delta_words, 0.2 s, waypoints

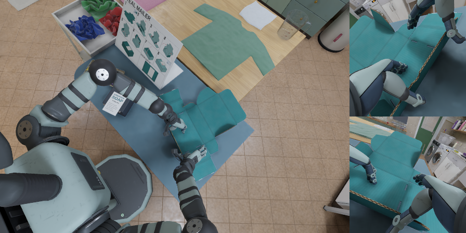R 127 907 144, -19 88 44, 94 4 32, 81, tips 13 -31 89, 17 110 90, 4 111 91, -10 110 88. L 53 923 241, -24 94 -25, -95 -28 -15, 81, tips 13 7 103, 18 -89 104, 3 -89 105, -10 -90 102. Base. Camera 1814, 5 94 33, 100 -6 0

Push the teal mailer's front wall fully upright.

R right 2 down 2 away 1 tipaway 0t499500500m500500500r500500500 L left 5 down 1 tipnear 1 tipleft 2 close 5t499495502i500506501m500503500r500507500 B500500500
